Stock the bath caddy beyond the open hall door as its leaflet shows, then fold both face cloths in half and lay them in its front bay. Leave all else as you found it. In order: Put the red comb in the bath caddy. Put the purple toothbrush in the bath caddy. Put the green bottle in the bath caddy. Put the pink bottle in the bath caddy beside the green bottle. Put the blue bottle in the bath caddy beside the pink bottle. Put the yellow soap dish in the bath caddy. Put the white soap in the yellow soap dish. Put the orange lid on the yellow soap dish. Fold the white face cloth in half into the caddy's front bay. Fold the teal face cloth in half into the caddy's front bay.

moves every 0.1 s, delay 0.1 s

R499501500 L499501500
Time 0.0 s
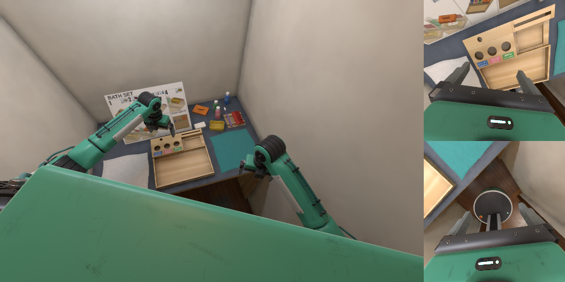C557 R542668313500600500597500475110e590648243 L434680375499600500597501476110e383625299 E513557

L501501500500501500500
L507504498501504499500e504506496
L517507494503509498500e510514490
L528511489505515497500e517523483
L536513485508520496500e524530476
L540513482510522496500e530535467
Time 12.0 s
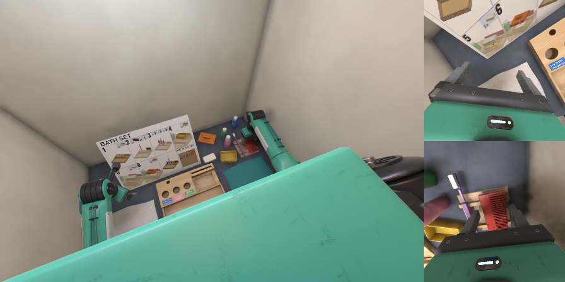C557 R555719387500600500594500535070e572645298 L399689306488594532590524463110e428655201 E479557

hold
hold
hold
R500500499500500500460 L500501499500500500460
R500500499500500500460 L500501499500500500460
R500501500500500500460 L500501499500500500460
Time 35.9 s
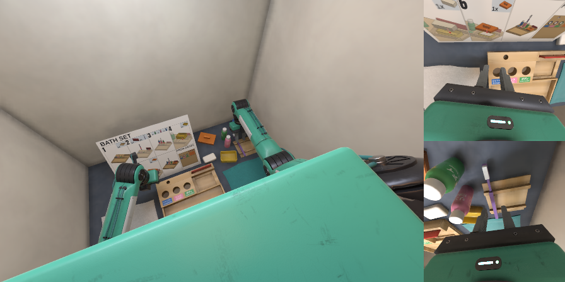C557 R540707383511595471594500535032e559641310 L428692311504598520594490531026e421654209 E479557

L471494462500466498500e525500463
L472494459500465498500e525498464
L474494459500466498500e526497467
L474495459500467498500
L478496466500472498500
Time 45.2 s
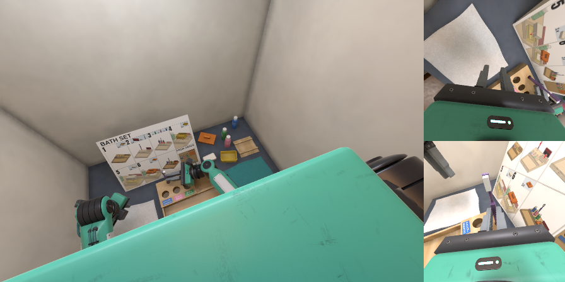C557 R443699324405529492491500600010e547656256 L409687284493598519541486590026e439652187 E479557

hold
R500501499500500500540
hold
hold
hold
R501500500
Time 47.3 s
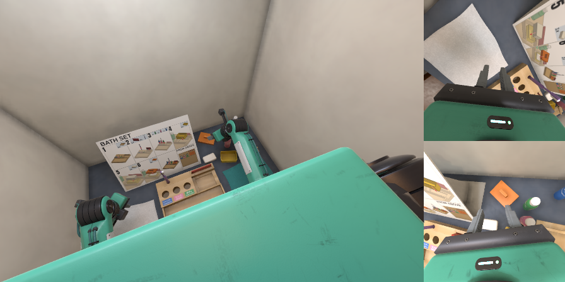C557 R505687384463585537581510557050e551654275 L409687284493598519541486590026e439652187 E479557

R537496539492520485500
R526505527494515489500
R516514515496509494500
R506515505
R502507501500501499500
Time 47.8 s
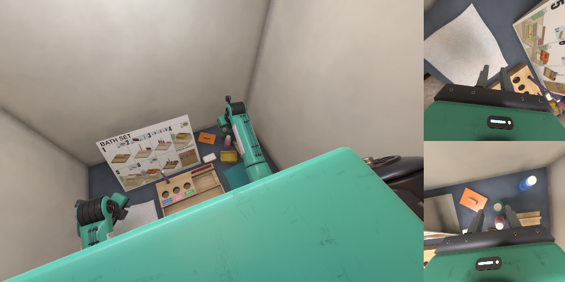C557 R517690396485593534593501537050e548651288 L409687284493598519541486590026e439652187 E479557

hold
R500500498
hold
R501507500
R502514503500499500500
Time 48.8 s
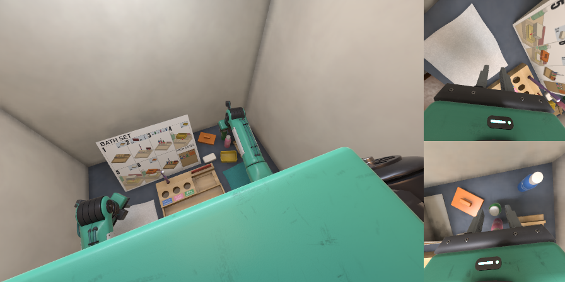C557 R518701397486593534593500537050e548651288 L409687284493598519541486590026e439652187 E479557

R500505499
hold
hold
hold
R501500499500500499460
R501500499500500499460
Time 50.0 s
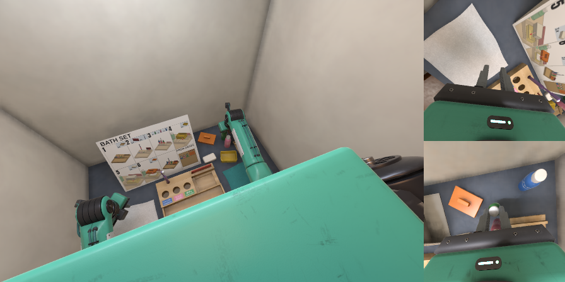C557 R518699397486593534593500537022e548651288 L409687284493598519541486590026e439652187 E479557

R491457484500497500500
R483461473500495500500
R477471463500493500500
R473484457500492500500
R471492453500491500500
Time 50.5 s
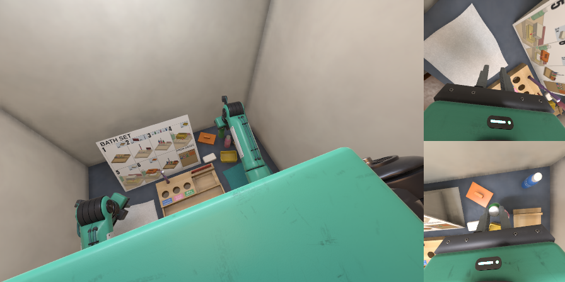C557 R510682385484593533590500545022e547653280 L409687284493598519541486590026e439652187 E479557

R470497451500491500500
R470499452500491500500
R470500452500491500500
R470501452500491501500
R469501451500491501500
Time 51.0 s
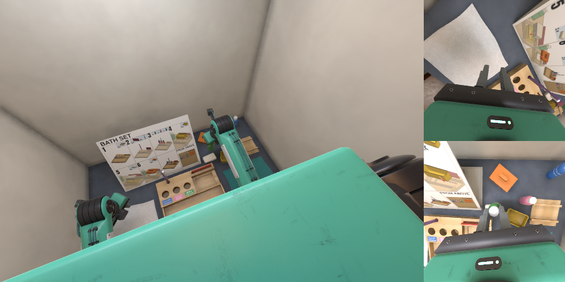C557 R494680361479593531581499558022e546655263 L409687284493598519541486590026e439652187 E479557

R470501452500491500500
R470500451500491500500
R470500451500491500500
R470501452499491500500
R471502454499491500500
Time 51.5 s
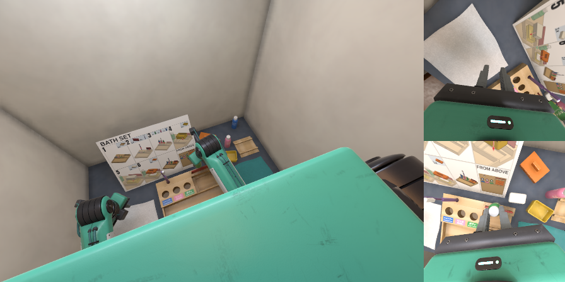C557 R478680336474593527571499571022e544655248 L409687284493598519541486590026e439652187 E479557

R475507459500492501500
R479512464500493501500
R486518476
R492523487500498500500
R497519496
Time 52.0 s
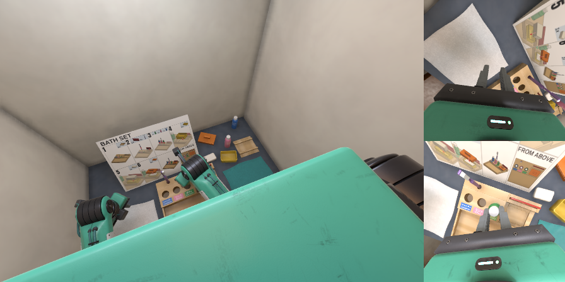C557 R467686319471593524563499578022e545654240 L409687284493598519541485590026e439652187 E479557

R500509499
hold
hold
R502501499
R503503500
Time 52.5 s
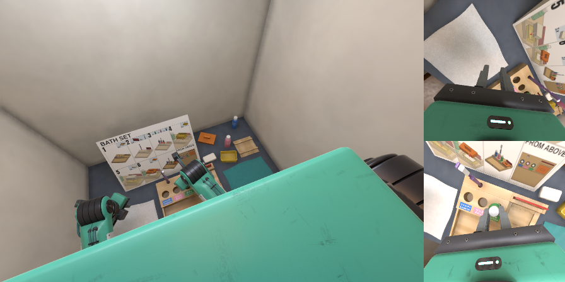C557 R466689319471593524562499578022e546654239 L409687284493598519541485590026e439652187 E479557

R503505500
R503506500
R502507500
R501507500
R500506499
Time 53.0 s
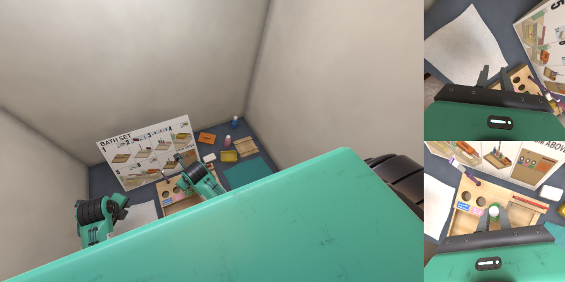C557 R467692319471593524562499578022e547654239 L409687284493598519541485590026e439652187 E479557

R500506499
R501506499
R501506500
R501506500
R500507500
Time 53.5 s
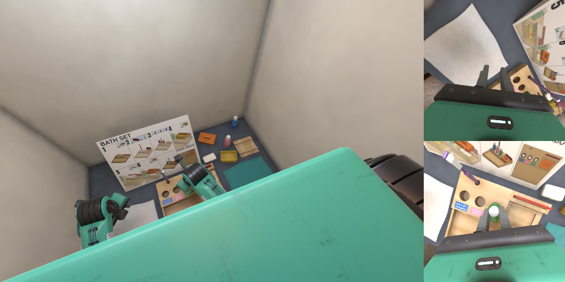C557 R467695319471593524562499578022e548654239 L409687284493598519541485590026e439652187 E479557

R500507499
R500506499
R501506499
R501506499
R500506499
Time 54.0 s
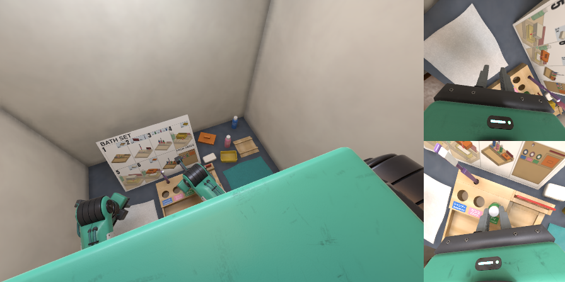C557 R467698319471593524562499578022e548654239 L409687284493598519541485590026e439652187 E479557

R500506500
R500506500
R501500499
hold
R500501500
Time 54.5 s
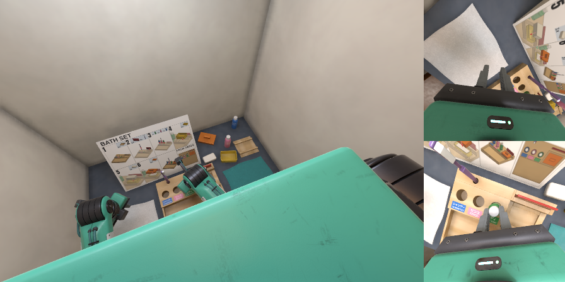C557 R467699318471593524562499578022e548654239 L409687284493598519541486590026e439652187 E479557

hold
hold
hold
R500501500500500500528
hold
hold
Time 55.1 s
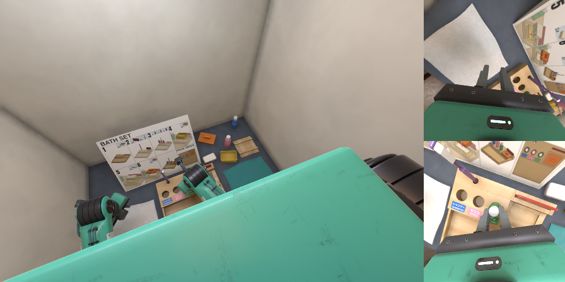C557 R467699319471593524562499578039e548654240 L409687284493598519541485590026e439652187 E479557

hold
R501498500
R502488501
R505477505500502500500
R513475515500507500500
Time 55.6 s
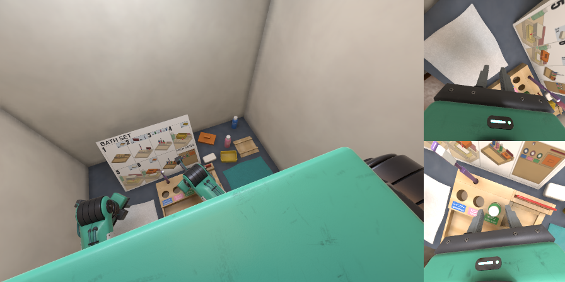C557 R468696319471593524562499578050e548654240 L409687284493598519541485590026e439652187 E479557

R522480526500512500500
R531489538500517500500
R537495545500520500500
R539497548500522500500
R540498547500522500500
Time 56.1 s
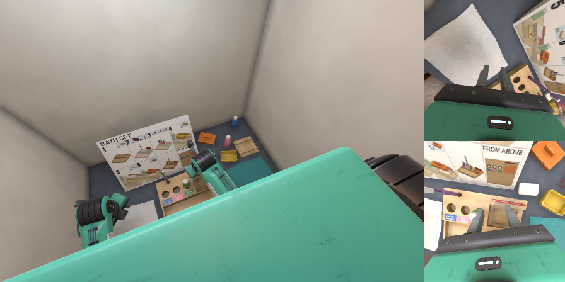C557 R482688337478593530581500559050e545655245 L409687284493598519541485590026e439652187 E479557

R540498547501522500500
R540498547501522500500
R540497548500522500500
R540497547500522500500
R540497547500522499500
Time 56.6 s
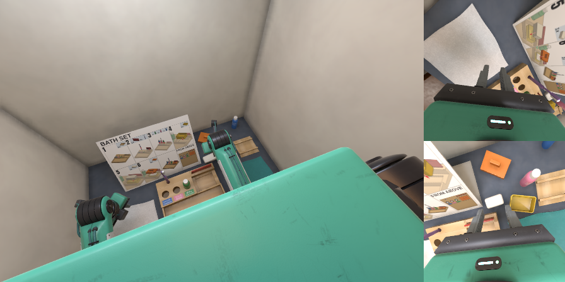C557 R503687361491593536597501522050e541655258 L409687284493598519541485590026e439652187 E479557

R540498546500522499500
R535499540500519500500
R530502533501516500500
R519510520501510500500
R510516509500505499500
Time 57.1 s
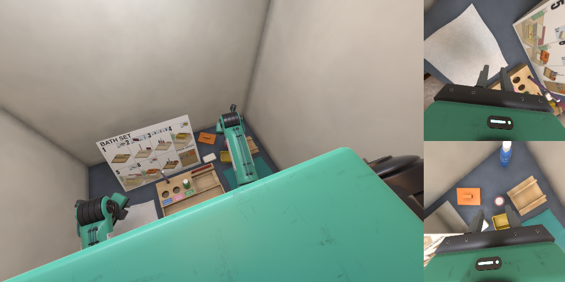C557 R521687382504593537599501488050e538653273 L409687284493598519541486590026e439652187 E479557

R504513503
hold
R500501499501500500500
hold
hold
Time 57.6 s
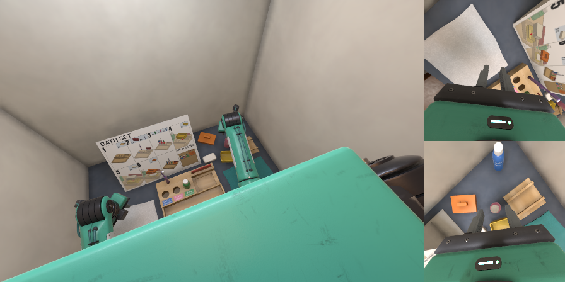C557 R523691384506593537599500486050e539653273 L409687284493598519541486590026e439652187 E479557

R500508500500500501500
R500516500
R501520500
R501519500
R500518499
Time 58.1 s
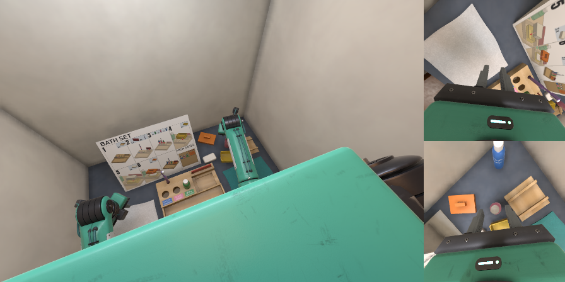C557 R523697384505593537599500486050e539653273 L409687284493598519541486590026e439652187 E479557

R500515499
R500509499
hold
hold
hold
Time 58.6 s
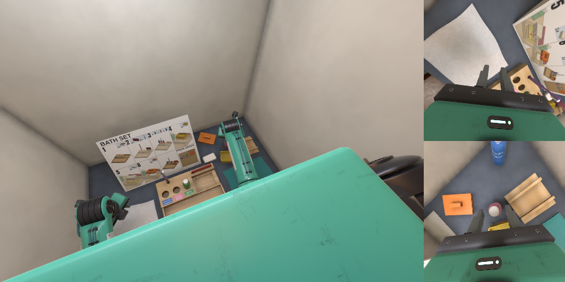C557 R522702384505593537599500486050e540654273 L409687284493598519541486590026e439652187 E479557

hold
R500501500500500500460
R500501500500500500460
R501500499500500500465
R501500499
R501498499
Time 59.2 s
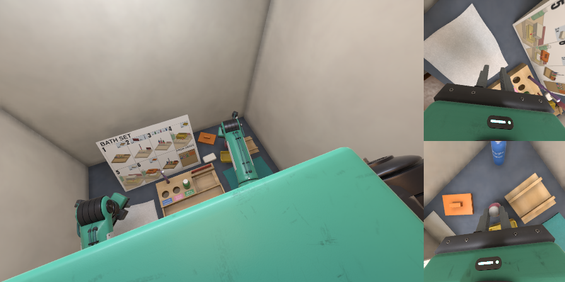C557 R523702384505593537599500486022e540654273 L409687284493598519541486590026e439652187 E479557

R500486500
R500471499
R498456497500499500500
R494449493500497500500
R486450485500494500500
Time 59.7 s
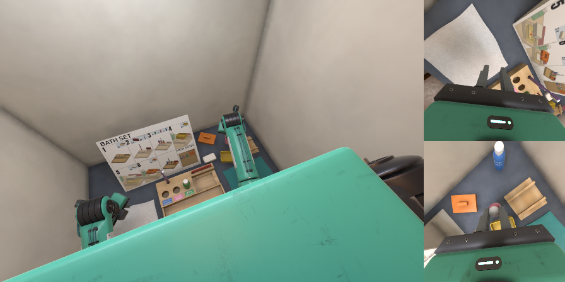C557 R521685383504593537599501488022e538653273 L409687284493598519541486590026e439652187 E479557

R478457476500490500500
R470468467500487500500
R465479462500484500500
R462490458500483500500
R460496457500482500500
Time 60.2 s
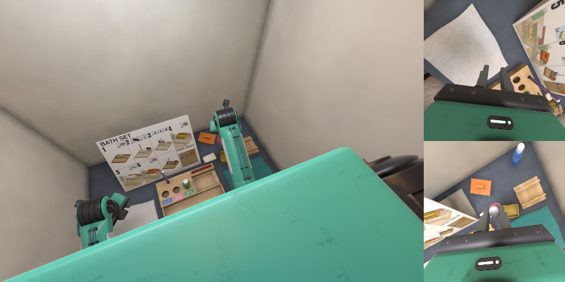C557 R506670367495593538599500511022e536654265 L409687284493598519541486590026e439652187 E479557

R459499456500482500500
R460500457500482500500
R460501457499482500500
R460501456499481500500e504500482
R460501456500481500500e507500486
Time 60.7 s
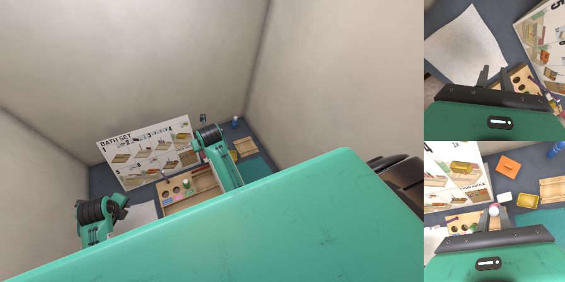C557 R484670345484593534590500543022e536654252 L409687284493598519541486590026e439652187 E479557

R460501456500482501500
R460501457500482501500e504500490
R460503456500482500500
R462510458500483500500
R465517461499484501500e504500494
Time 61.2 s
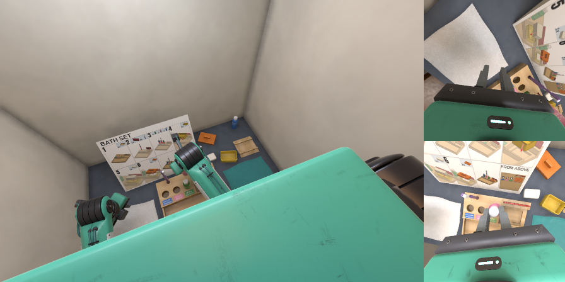C557 R463671323475593528572499569022e538654246 L409687284493598519541486590026e439652187 E479557

R473528470499487501500
R484535481500492500500
R492537490500496500500
R498532496
R501519499
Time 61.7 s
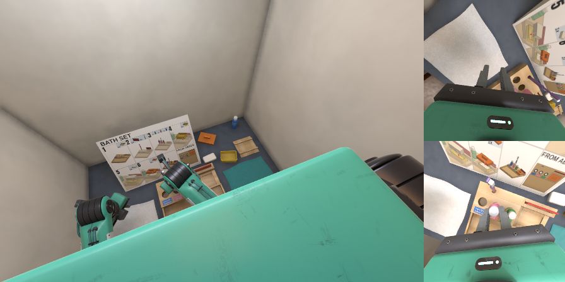C557 R454687314471593523562500578022e542654244 L409687284493598519541485590026e439652187 E479557

R501507500
hold
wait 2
R500502499
R500505499
R500507498
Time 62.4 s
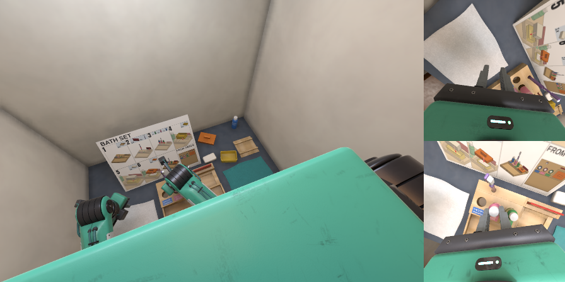C557 R454690314471593523562500578022e542654244 L409687284493598519541485590026e439652187 E479557

R500507499
R501506499
R501506500
R501506500
R500506500
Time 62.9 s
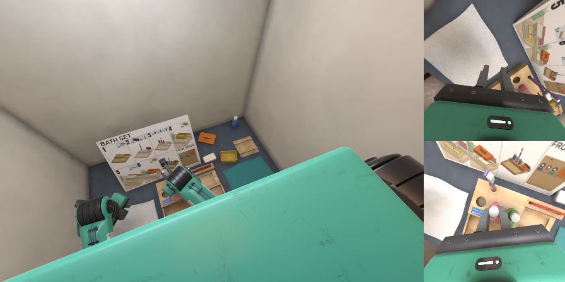C557 R454693314471593523562500578022e543654244 L409687284493598519541485590026e439652187 E479557

R500506499
R501506499
R501507499
R501507500
R500507500
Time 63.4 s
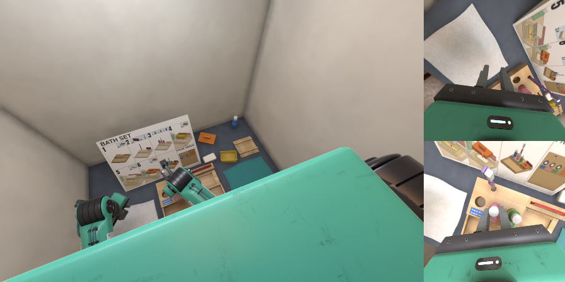C557 R454696314471593523562500578022e543654244 L409687284493598519541485590026e439652187 E479557

R500506500
R501506499
R501506499
R501506499
R500506500
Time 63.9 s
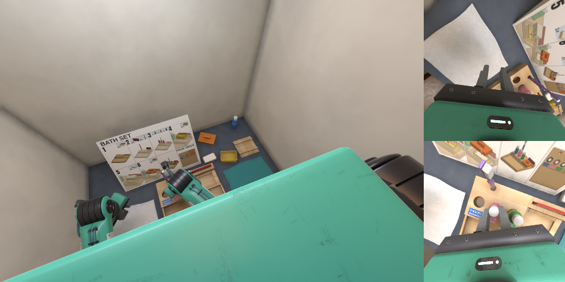C557 R454699314471593523562500578022e543654244 L409687284493598519541485590026e439652187 E479557

R500500500
hold
hold
R501501499
hold
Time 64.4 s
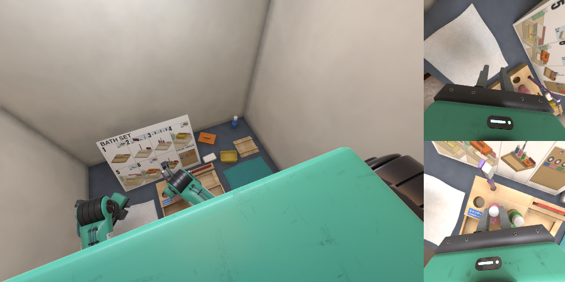C557 R454699314471593523562500578022e543654244 L409687284493598519541486590026e439652187 E479557

hold
R500501500500500500528
hold
hold
hold
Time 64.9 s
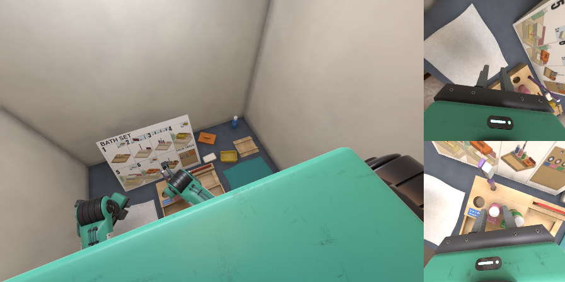C557 R454699314471593523562500578050e543654244 L409687284493598519541485590026e439652187 E479557

R501499500
R503488502
R505476505
R513474516500502500500
R523481529500504500500
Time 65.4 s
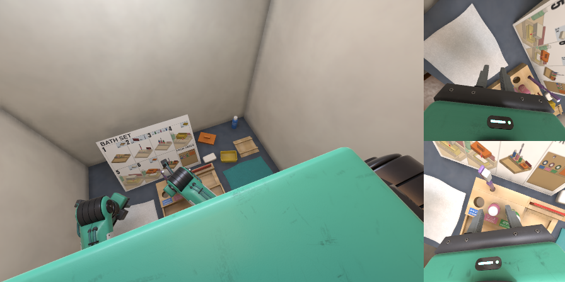C557 R455693315471593524562500578050e544655246 L409687284493598519541485590026e439652187 E479557

R532490541500506500500
R538496550500507500500
R540499552500507500500
R540499552500507500500
R540498552500508500500
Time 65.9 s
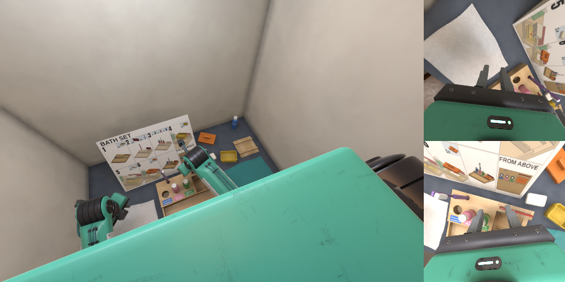C557 R473688338473593526571500571050e549656258 L409687284493598519541485590026e439652187 E479557

R540498552500508500500
R540499551500507500500
R540499551501507500500
R540498552501508500500
R540498552500508500500
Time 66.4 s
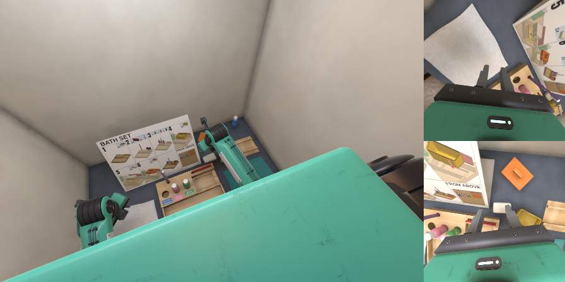C557 R494687366477593530580500560050e555655273 L409687284493598519541485590026e439652187 E479557

R540498552500507500500
R541498552500507499500
R541498552501508499500
R540498551501508500500
R540498551500507500500
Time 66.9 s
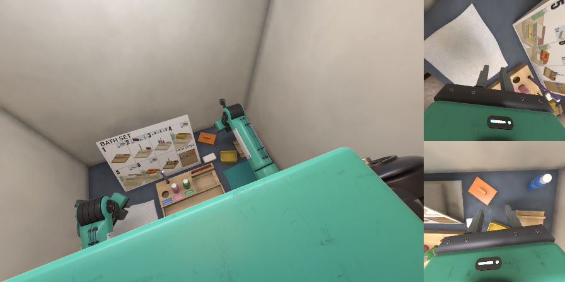C557 R515686393482593533587500549050e560650292 L409687284493598519541486590026e439652187 E479557

R540498550500507500500
R536499547501507500500
R531501539501506500500
R521508526501504500500
R512516514
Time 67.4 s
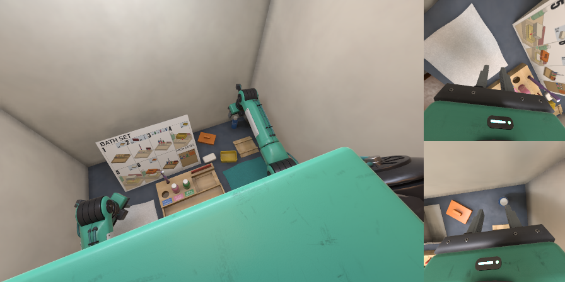C557 R534686417485593534592501539050e562642308 L409687284493598519541486590026e439652187 E479557

R504515504500501499500
hold
R500501499
hold
hold
